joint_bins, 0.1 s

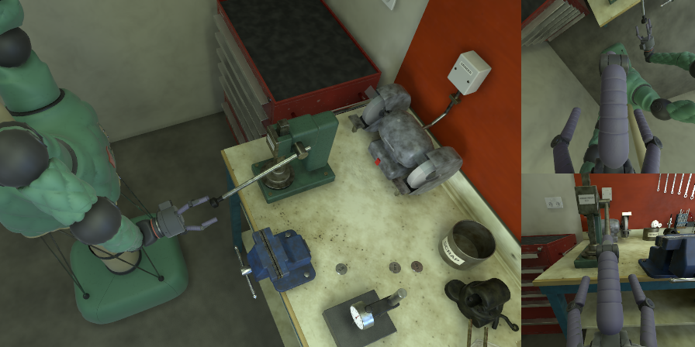R joints 59 33 83 67 -63 -101 -53, 412 -301 1000, 98 0 18, -9 -87 49, 77. L joints -45 26 -3 66 -15 104 43, 416 -51 1554, 0 0 -100, 0 -100 0, 102. Torso joints 417. Camera 334 -845 2022, 22 49 -84, 93 -37 2

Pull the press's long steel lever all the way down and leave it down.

140 125 131 131 115 128 125 224 128 128 128 128 128 128 128 255 128
